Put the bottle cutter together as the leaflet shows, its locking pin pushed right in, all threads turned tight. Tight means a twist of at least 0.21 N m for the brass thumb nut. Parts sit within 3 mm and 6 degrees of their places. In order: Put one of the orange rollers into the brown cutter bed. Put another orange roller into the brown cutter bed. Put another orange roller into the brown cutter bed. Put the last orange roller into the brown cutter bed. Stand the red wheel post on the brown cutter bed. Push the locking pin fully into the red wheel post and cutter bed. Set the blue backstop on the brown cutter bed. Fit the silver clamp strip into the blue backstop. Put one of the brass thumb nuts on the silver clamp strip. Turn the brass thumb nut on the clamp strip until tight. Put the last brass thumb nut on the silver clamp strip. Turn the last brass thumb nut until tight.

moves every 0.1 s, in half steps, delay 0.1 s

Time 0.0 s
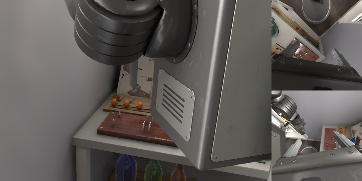C520 R554512456421561496494498600110e665490477 L516560425500600500405500468110e464456426

hold
R500496500 L500494500
R500484500e500484500 L500482500e500484500
R500466500e500466500 L500466500e501466502
R499450498e500452500 L499452498e500452500
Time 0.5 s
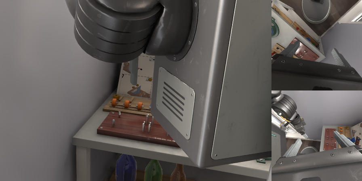C520 R554509456421561496494498600110e665487477 L516556425500600500405500468110e463453426

R499442498e498446499 L499444498e498446492
R499446498e498450499 L499448498e498450494
R499454498e500454500 L500454500e499456498
R500458500e500458500 L500458500e501458502
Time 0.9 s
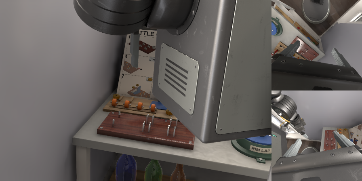C520 R554498456421561497494498600110e665477476 L516546425500600500405500468110e463443425

R501458502e500458500 L501458502e501458502
R501456502e500456500 L500458500e501458502
R500464500e500460500 L499464498e502462506
R499478498e501472502 L499478498e505474509
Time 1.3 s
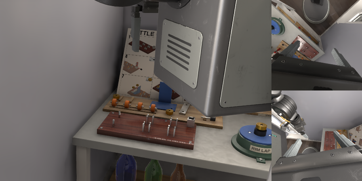C520 R554490456421561497494498600110e665468476 L516538425501600500405501468110e463434425

hold
hold
hold
hold
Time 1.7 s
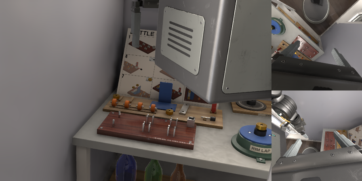C520 R554489456421561496494498600110e665467477 L516537425500600500405500468110e464433426

hold
R516498520492508494460 L500498506495496504500
R535502548484518488460 L501496516489494505500
R557512582471534479460 L502498522487494506500
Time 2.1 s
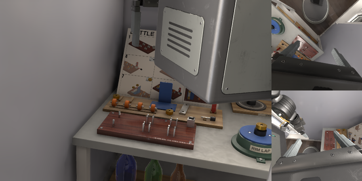C520 R557489460423564498499503600102e667467475 L516537426499600497406498466110e464433427

R573528602463548471460 L505498524487494506500
R576554607457562465460 L503500524486492508500
R574580599455572461466e500478492 L501500527484490511500
R567602589457584458500e491458492 L501498527482490511500
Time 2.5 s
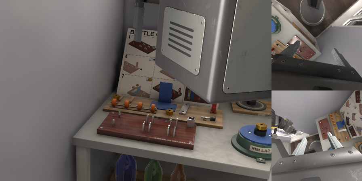C520 R571499481440580504541527587070e670467473 L517536432494599486408489461110e468435429

R560612580461592459500e479440493 L501498527482490509500
R556620571468598459500e460438505 L501498527482490509500
R554624566474602462500e440450517 L502498529482490509500
R550628558483604463500e424472532 L502498529482490511500
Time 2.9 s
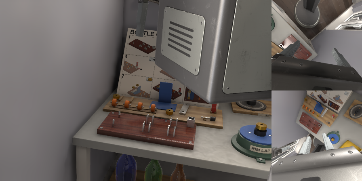C520 R583523495470594512591524535039e663456474 L517536437488595473413477457110e475437433

R549630555492606465500e410486540 L504498528484490509500
R548634551501604468500e399508548 L504498528484490509500
R545632549508598471500e398536552 L503498526484490509500
R540630547514588475500e405562552 L501498525484492511500
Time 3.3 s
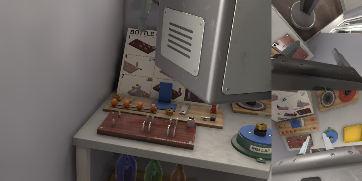C520 R593549506503598520594504465039e645458483 L518536443485591460418466455110e483440436

R537622543517576479500e417574545 L502498522486492508500
R531604537516558485500e432566532 L504498522486492508500
R522578527512540490500e452552520 L506498519488494508500
R510540514507520496500e480532510
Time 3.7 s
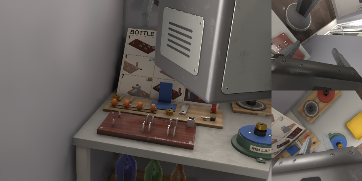C520 R599570514523595523571499430039e632471490 L518535447482585451422457455110e494442438

R505514503e495516504 L501498502499498502500
R499500498502500499500
hold
hold
